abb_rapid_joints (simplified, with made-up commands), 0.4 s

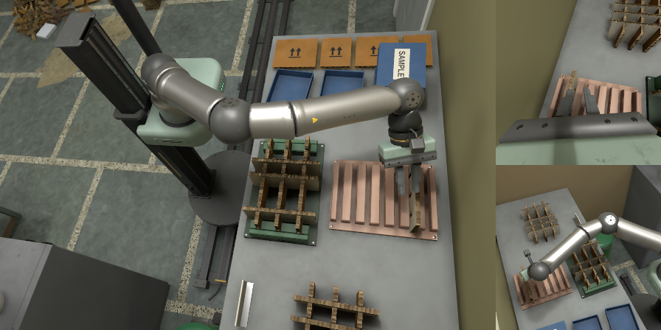R joints 43 72 73 70 -106 87 -80, 714 -256 986, 18 -61 -78, -96 -28 0, 21. Torso joints 543. Camera 557 -599 1797, -26 41 -88, 96 17 -21
MoveAbsJ [43.2,71.8,72.8,69.9,-105.7,86.7,-79.6], v10, fine, tool0;
g_MoveTo 21.1;
Set_torso [542.7];

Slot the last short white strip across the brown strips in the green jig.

MoveAbsJ [31.1,77.1,68.5,46.7,-103.6,91.7,-78.1], v300, fine, tool0;
